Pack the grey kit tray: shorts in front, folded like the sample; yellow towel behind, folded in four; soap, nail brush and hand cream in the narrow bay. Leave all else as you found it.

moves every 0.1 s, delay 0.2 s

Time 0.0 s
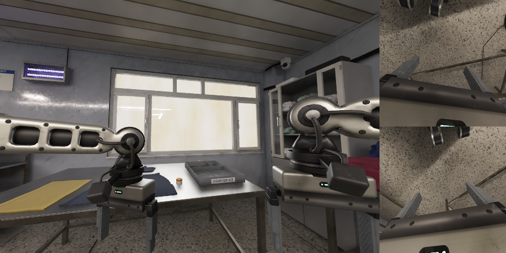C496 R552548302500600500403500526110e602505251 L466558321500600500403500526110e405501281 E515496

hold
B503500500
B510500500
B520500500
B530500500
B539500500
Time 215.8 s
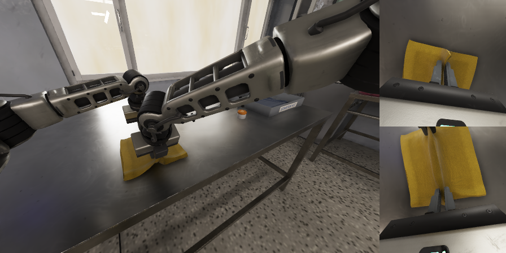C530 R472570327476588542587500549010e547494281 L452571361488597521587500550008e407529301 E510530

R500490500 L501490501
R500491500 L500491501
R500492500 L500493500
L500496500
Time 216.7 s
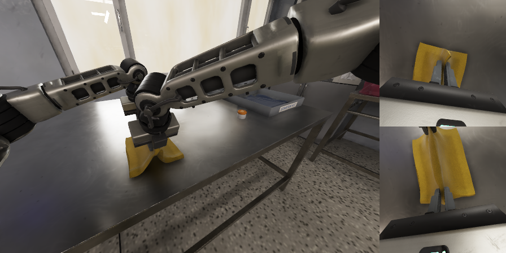C530 R472564327476588541587500550010e549493280 L452564361488597521587500550008e407527301 E510530

R500491500 L500492500
R501487500 L500488500
R500487499 L500487500
R500485500 L500485500
R500484500 L500483500
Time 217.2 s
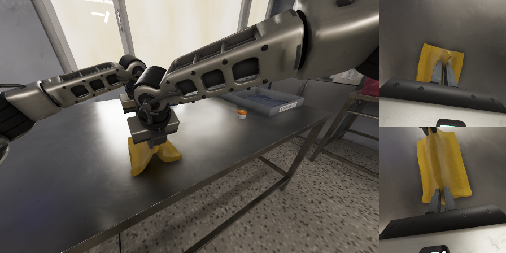C530 R472561327476588541587500550010e549492279 L452561361488597521587500550008e408525302 E510530

R500482500 L500482500
R500481500 L500482500
R500480500 L500481500
R501481500501500500500 L500481500e504486499
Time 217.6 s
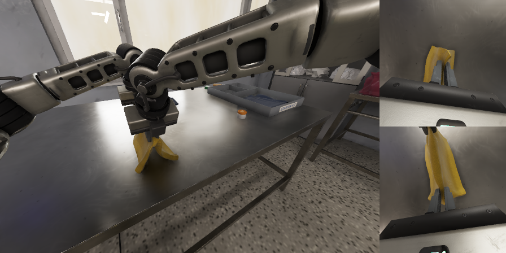C530 R472554327476588541587500550010e550490278 L452555361488597521587500550008e409523302 E510530

R500481500 L500480500e504480497
R500480500 L500480500e505479497
R500481500 L500481500e505482497
R500481499 L500482500e505485498
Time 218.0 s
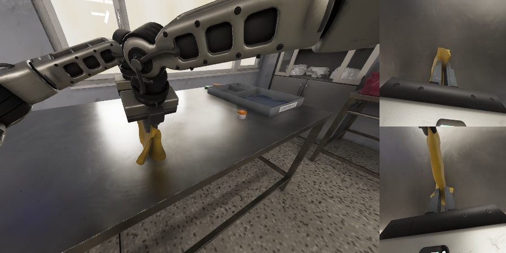C530 R472546327476588542587500550010e551488276 L452546361488597521587500550008e411517301 E510530

R500482500 L500482500e505485497
R500483500 L500483500e506485497
R500485500 L500485500e506488498
R500486500 L500486500
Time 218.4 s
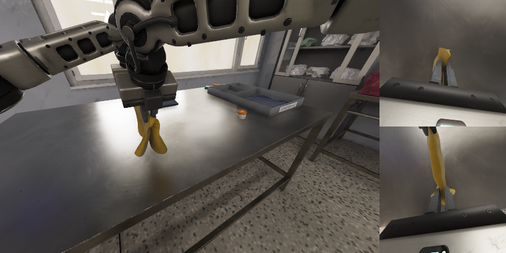C530 R472538327476588542587500550010e551486275 L452539361488597521587500550008e413510300 E510530

R500487500 L500488500
R500490499 L500490500e504492499
R500494500 L500494500e502493498
hold
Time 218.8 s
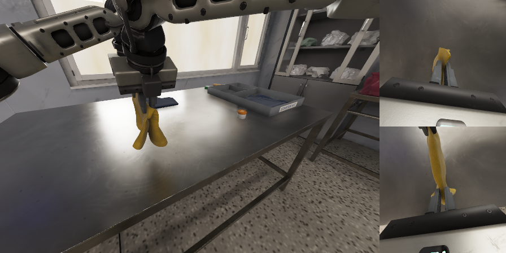C530 R472531327476588542587500550010e551485274 L452532361488597521587500550008e415506299 E510530

R500500500 L500500500
hold
hold
hold
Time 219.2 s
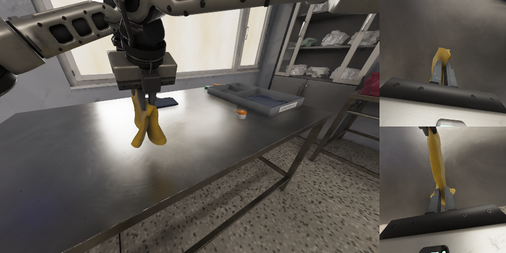C530 R472530327476588542587500550010e550485274 L453531361488597521587500550008e415504299 E510530

hold
hold
hold
hold
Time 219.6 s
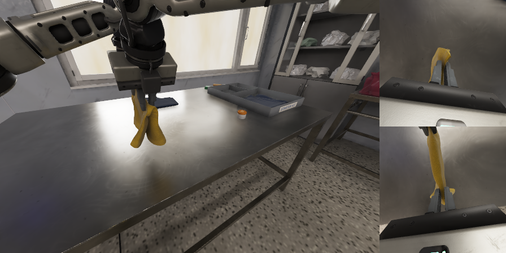C530 R472530327476588542587500550010e550485274 L453531361488597521587500550008e415504299 E510530

hold
hold
hold
hold
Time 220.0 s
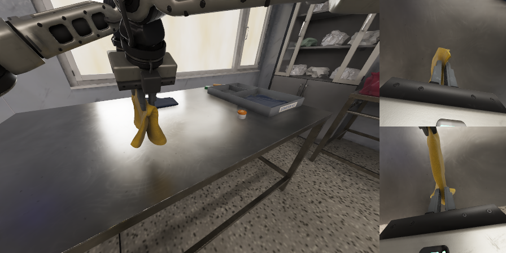C530 R472530327476588542587500550010e550485274 L453531361488597521587500550008e415504299 E510530

hold
hold
hold
hold
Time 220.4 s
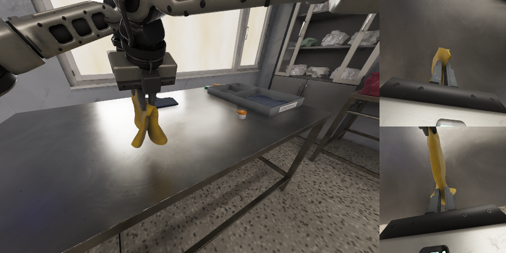C530 R472530327476588542587500550010e551485274 L452531361488597521587500550008e415504299 E510530

hold
hold
hold
hold
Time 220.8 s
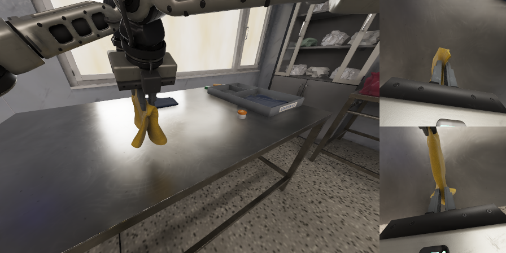C530 R472530327476588542587500550010e551485274 L452531361488597521587500550008e415504299 E510530

hold
hold
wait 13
B500500497
B500500490
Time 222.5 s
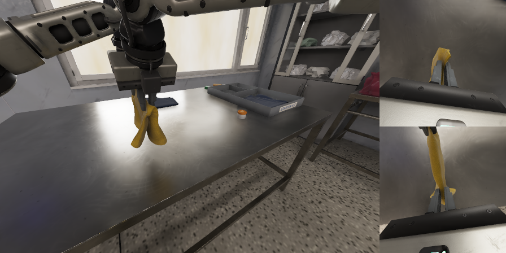C530 R472530327476588542587500550010e550485274 L452531361488597521587500550008e415504299 E510530

B500500480
B500500470
R501500500 L501500500 B500500460
R501500500500501500500 B500500451
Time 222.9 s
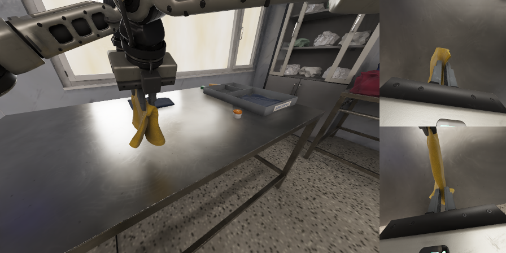C530 R472530327476588542587500550010e551485274 L452531361488597521587500550008e415504299 E510530

B500500443
L501500500 B500500436
R501500500 B500500430
L501499501 B500500425
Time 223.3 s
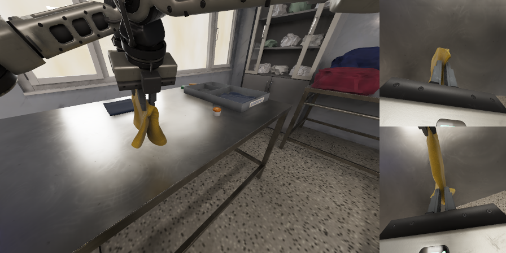C530 R472530327476588542587500549010e549485275 L453531361488597521587500550008e414504297 E510530

L501499501500501500500 B500500421
L501500500 B500500418
B500500417
B500500418
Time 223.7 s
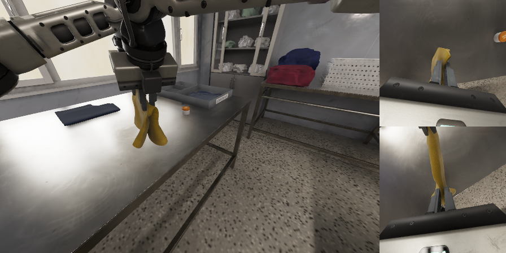C530 R472530327476588542587500549010e549485275 L453531361488597521587500550008e414504296 E510530

B500500420
B500500422
B500500426
B500500431
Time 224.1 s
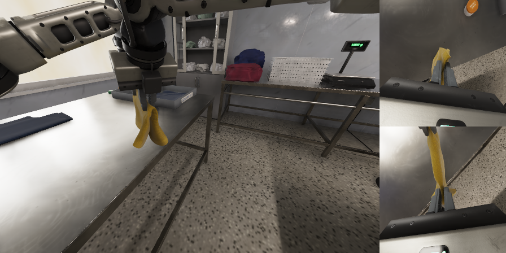C530 R472530327476588542587500549008e549485275 L453531361488597521587500550008e414504296 E510530

B500500438
B500500445
L499500500 B500500453
B500500462
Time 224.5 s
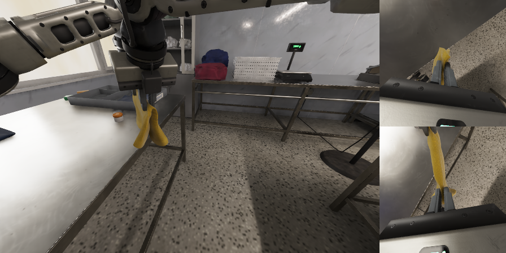C530 R472530327476588542587500550008e551485274 L453531361488597521587500550008e416504299 E510530

R499499500 B500500472
L499500500 B500500482
R499500499
R499500499 L498499499500500500500 B502500499
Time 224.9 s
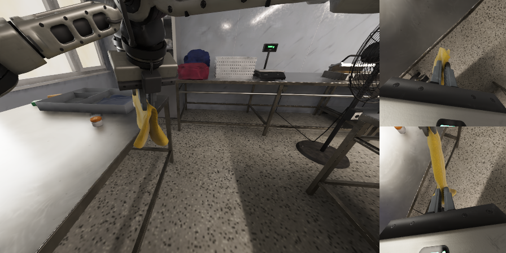C530 R472530327476588542587500550008e550485274 L453531361488597521587500550008e416504299 E510530

B505500501
B510500500
B514500500
L500501501 B519500500
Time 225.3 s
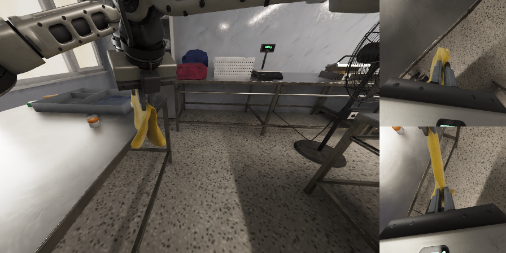C530 R472530327476588542587500550008e550485274 L452531361488597521587500550008e415504299 E510530

B523500501
B527500501
B531500501
B535500501
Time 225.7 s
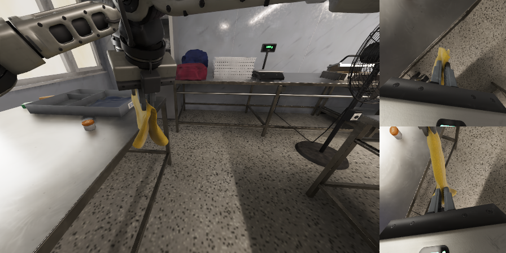C530 R472530327476588542587500550008e550485272 L452531361488597521587500550008e415504297 E510530

B539500502
B542500502
B546500502
B549500502
